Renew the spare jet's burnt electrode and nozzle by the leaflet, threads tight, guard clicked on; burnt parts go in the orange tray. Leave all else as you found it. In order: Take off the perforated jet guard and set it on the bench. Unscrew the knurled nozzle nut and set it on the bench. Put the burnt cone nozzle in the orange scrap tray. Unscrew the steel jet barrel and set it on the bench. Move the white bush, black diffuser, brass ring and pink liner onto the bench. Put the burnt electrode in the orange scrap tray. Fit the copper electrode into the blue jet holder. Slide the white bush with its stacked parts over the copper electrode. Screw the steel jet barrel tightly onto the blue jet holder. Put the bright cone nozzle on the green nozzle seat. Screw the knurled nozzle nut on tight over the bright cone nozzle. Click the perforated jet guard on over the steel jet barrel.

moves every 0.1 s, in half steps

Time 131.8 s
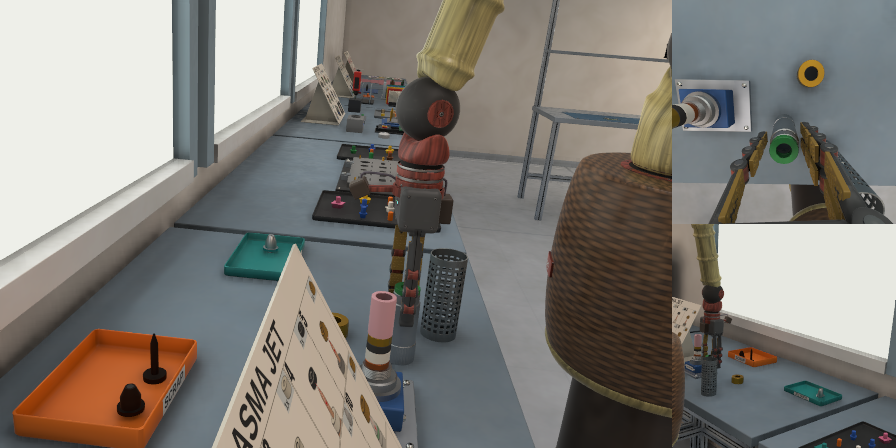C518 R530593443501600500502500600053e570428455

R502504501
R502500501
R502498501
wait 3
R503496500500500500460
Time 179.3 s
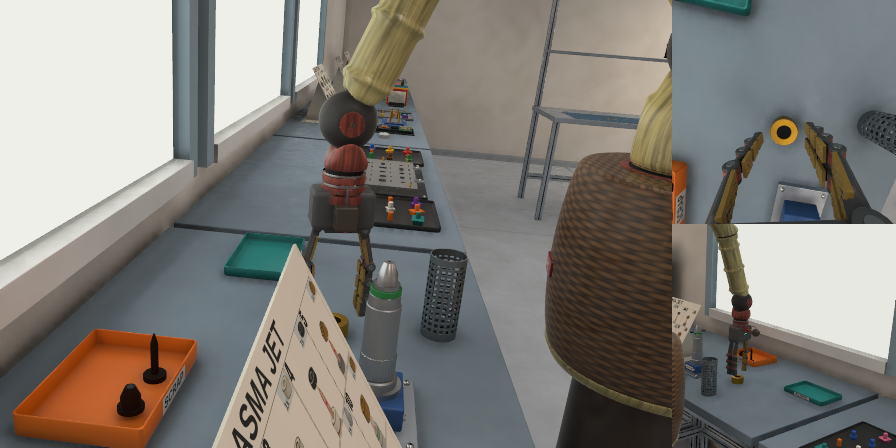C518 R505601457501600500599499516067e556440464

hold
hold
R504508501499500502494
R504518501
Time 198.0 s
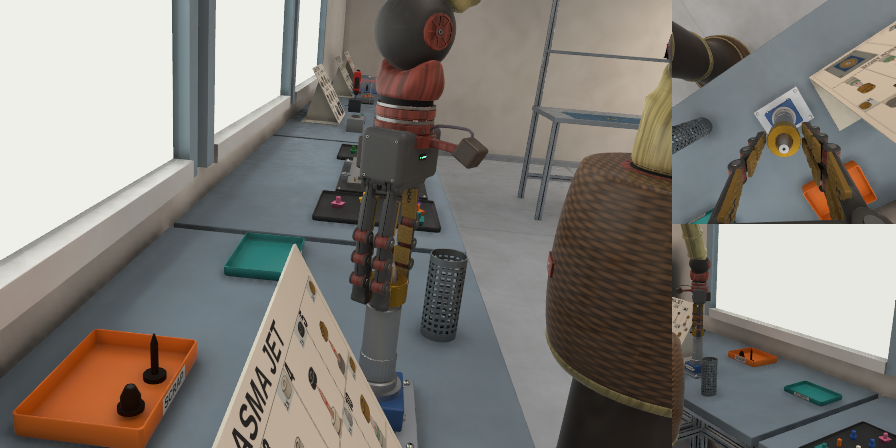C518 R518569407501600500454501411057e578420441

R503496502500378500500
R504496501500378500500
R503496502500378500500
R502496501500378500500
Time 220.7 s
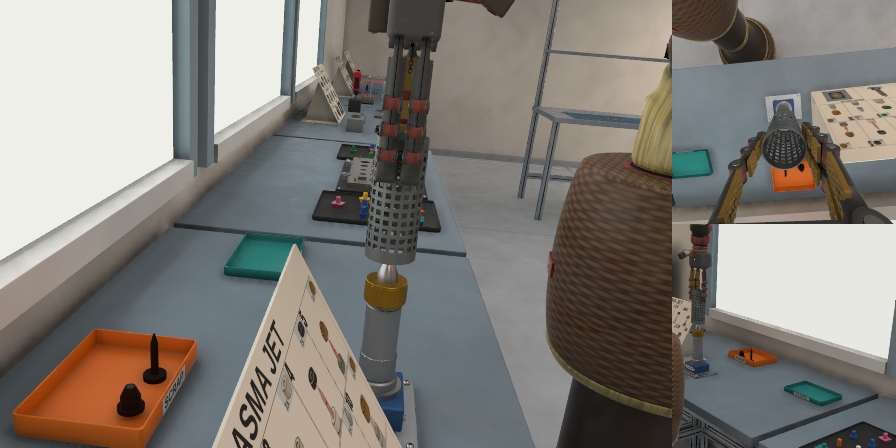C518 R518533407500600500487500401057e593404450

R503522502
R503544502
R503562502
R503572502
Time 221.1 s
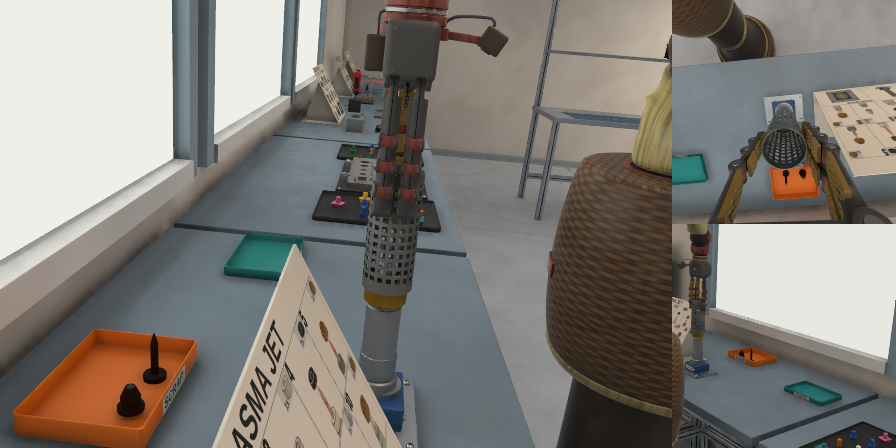C518 R518545407501600501486501401057e589407447

R503574502
R503574502
R504574501
R504572501
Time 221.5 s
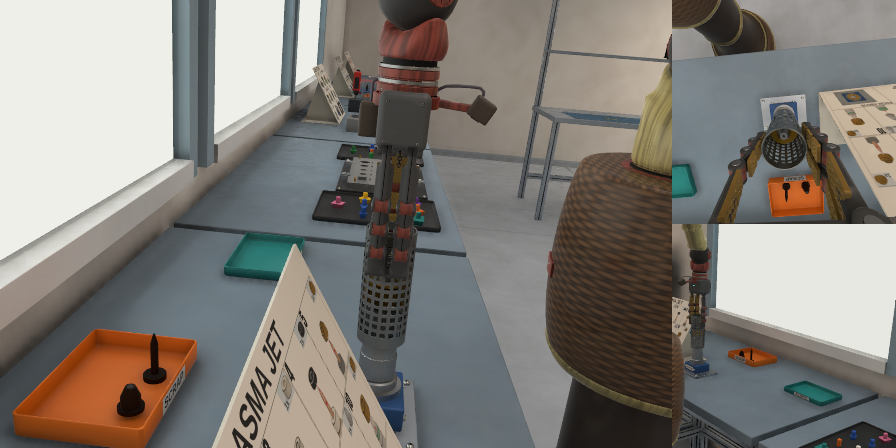C518 R518562407501600501486501401057e582415443

R503566502
R503550502
R502532501
R503524502
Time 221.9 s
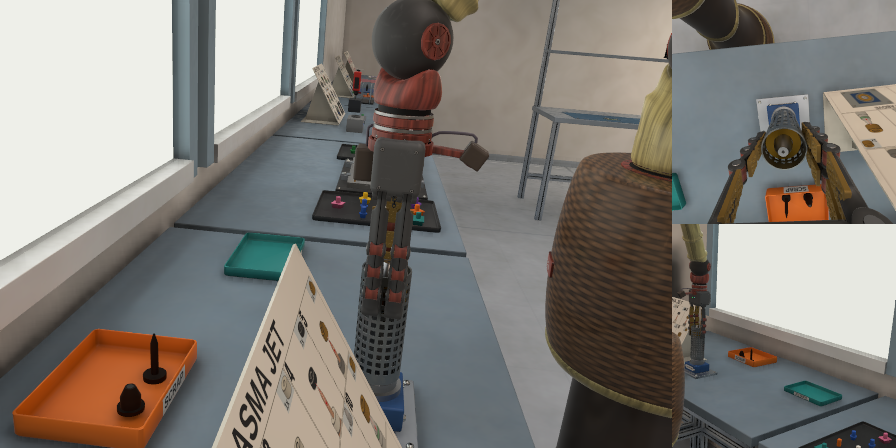C518 R518572407501600500486501401057e577421440

R503524502
R503528502
R503528500
R504528501
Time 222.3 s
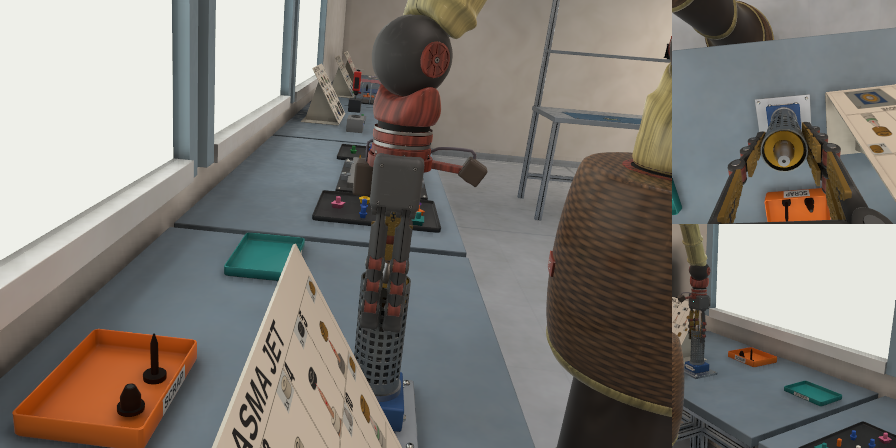C518 R518576407500600501486501401057e574424439

hold
hold
hold
hold
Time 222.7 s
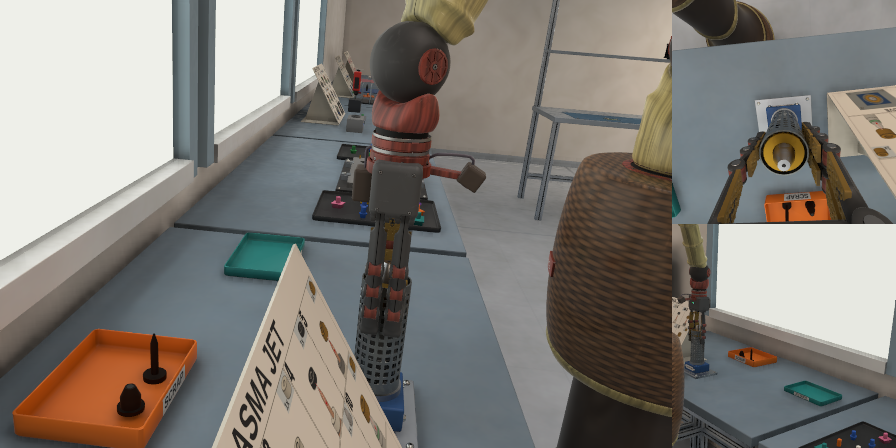C518 R518578407501600501487501401057e573425438

hold
R503502500
R503496500
R503492500
R503490500
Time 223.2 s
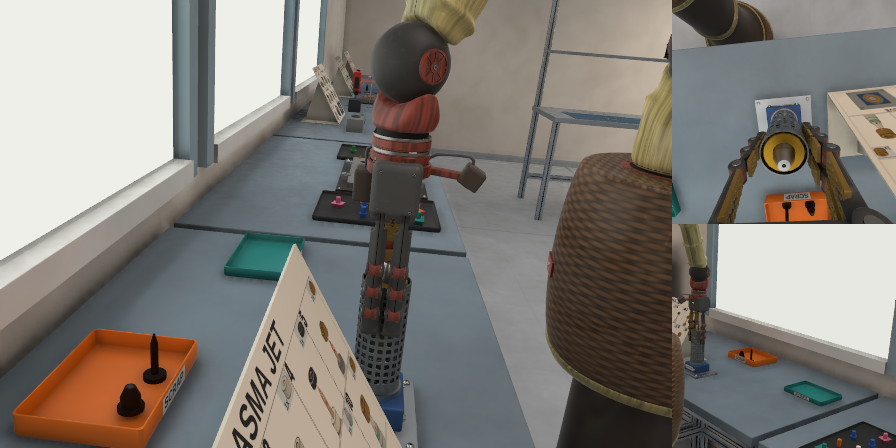C518 R518578407501600501487501401057e574425439

hold
hold
hold
R503494502
hold
hold
hold
R503496502
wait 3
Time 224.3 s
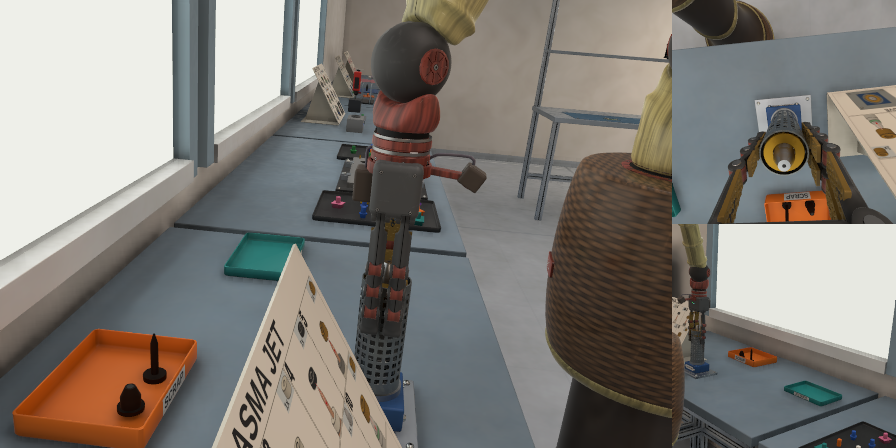C518 R518578407501600501487501401057e574425439

R503496502500500500519
hold
hold
hold
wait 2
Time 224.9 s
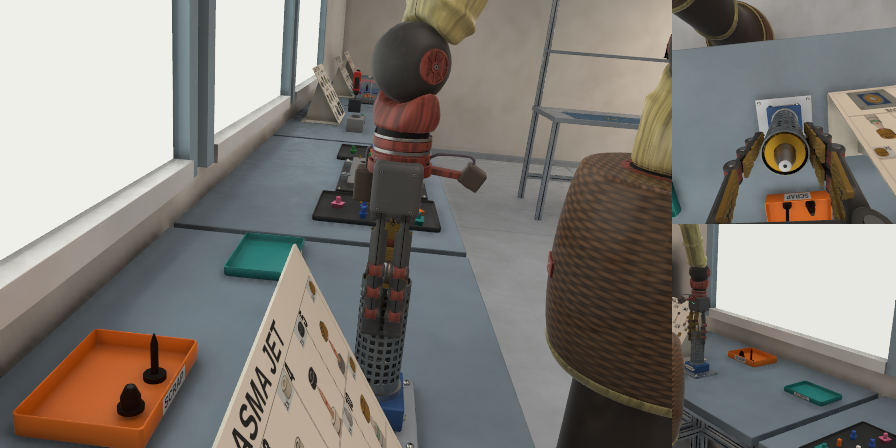C518 R518577407501600501487501401069e574425439

hold
hold
R502494501
R502484501
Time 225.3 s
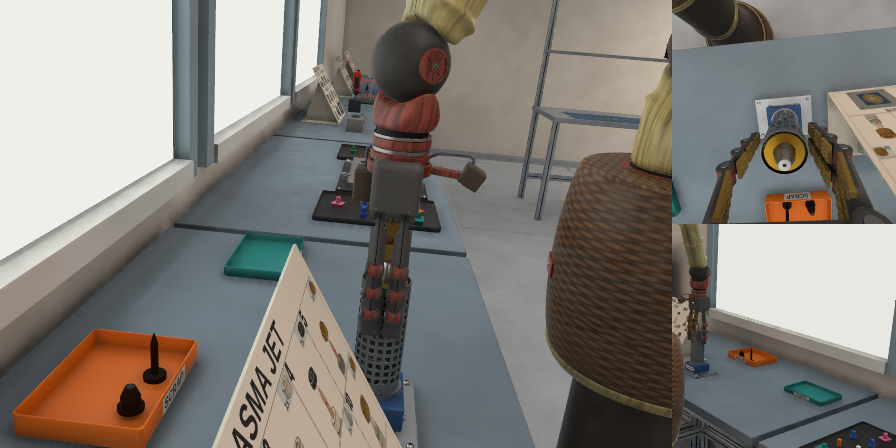C518 R518577407501600501487501401076e574425439

R503468500
R503448500
R503432500
R502422501
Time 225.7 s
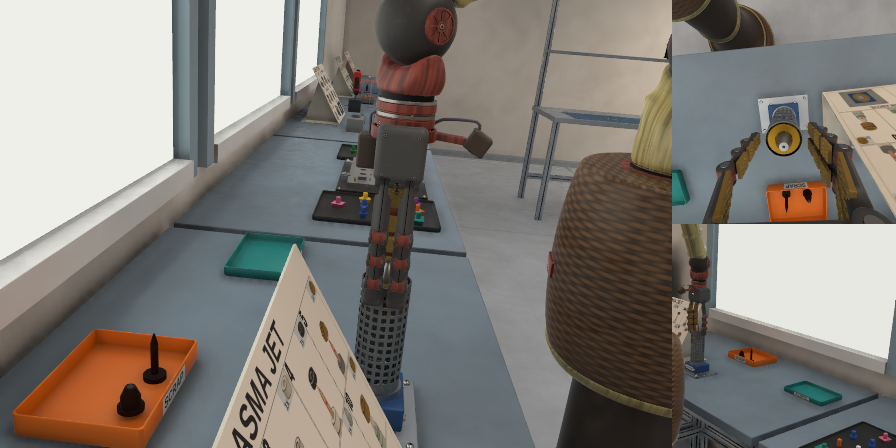C518 R518566407500600501487501401076e578419441

R502418501
R502418501
R503424502
R502434501
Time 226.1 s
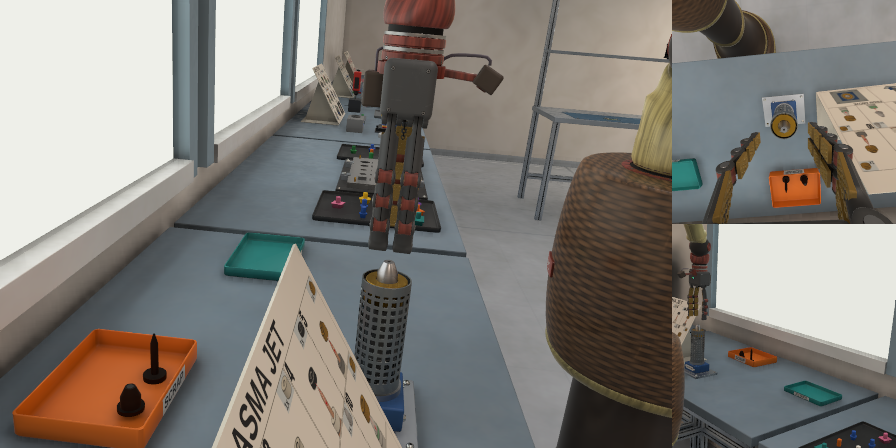C518 R518550407500600501487501401076e586411445

R502448501
R503468502
R502480501
R503490502
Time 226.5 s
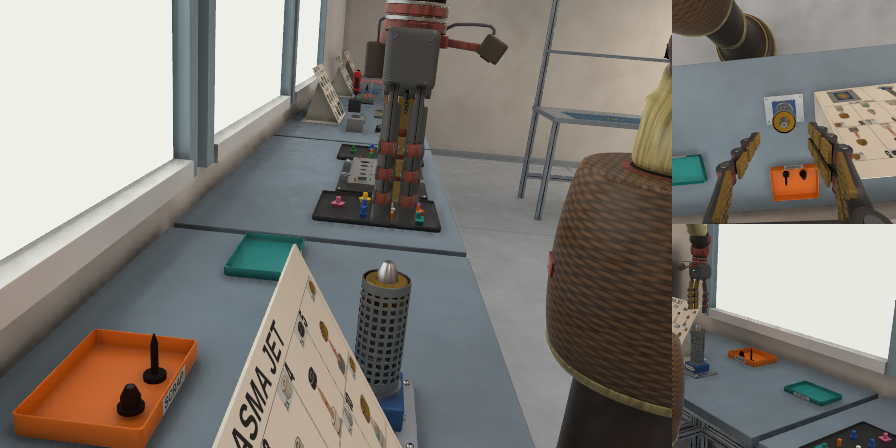C518 R518544407500600501487501401076e589408447

R502492501
hold
hold
hold
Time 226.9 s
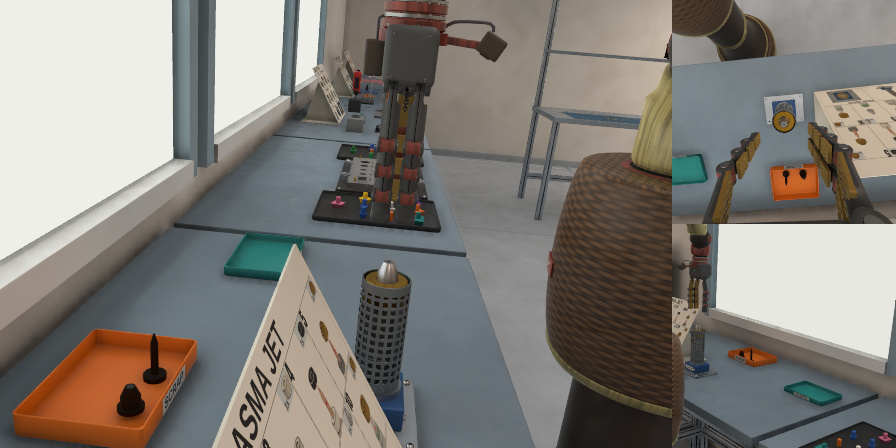C518 R518544407501600501487501401076e589408447

hold
hold
hold
hold
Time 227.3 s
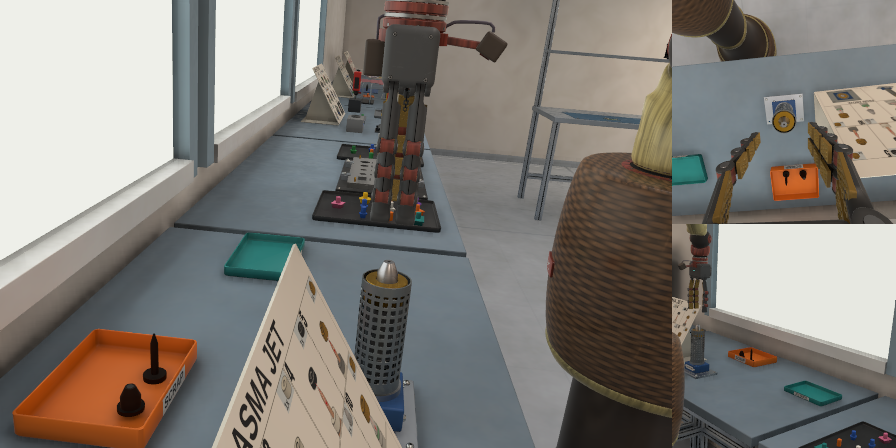C518 R518544407501600501487501401076e589408447

hold
hold
hold
hold
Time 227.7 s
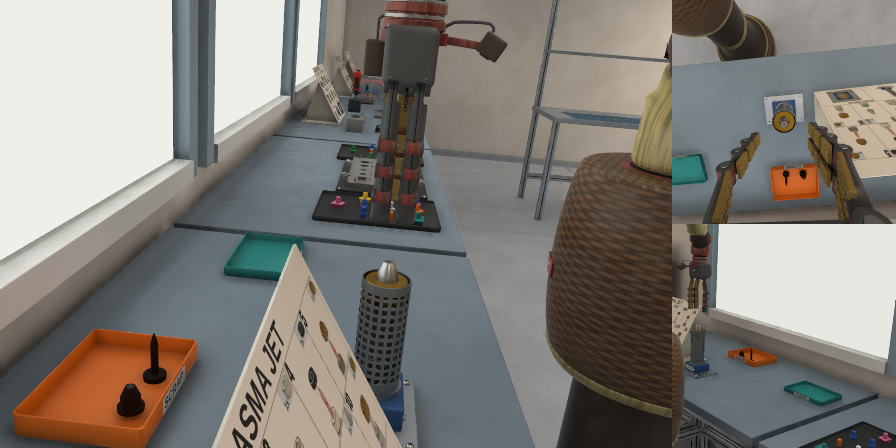C518 R518544407501600501487501401076e589408447

done
